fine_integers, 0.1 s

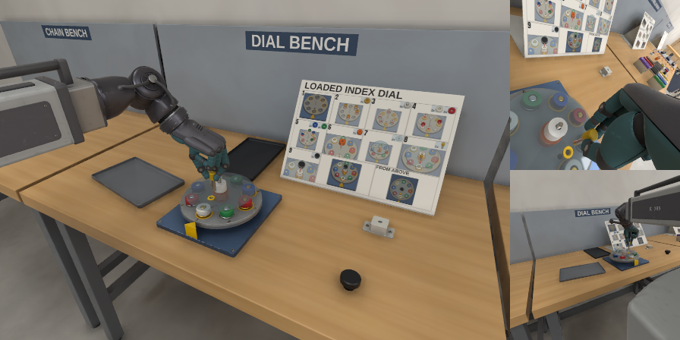R 610 -189 140, 1 0 -100, 43 -90 1, 8, tips 15 35 122, 24 60 122, 7 58 123, -7 29 64, -17 31 57. Base. Camera 138 -590 494, 74 45 -50, 50 -86 -3
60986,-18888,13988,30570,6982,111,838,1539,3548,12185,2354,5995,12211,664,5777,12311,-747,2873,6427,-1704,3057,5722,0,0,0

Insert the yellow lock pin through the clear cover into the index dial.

60541,-17824,13068,30654,6930,21,0,1488,4468,11869,2306,5780,12193,601,5112,12015,-783,2906,6357,-1635,3072,5819,-1,0,0
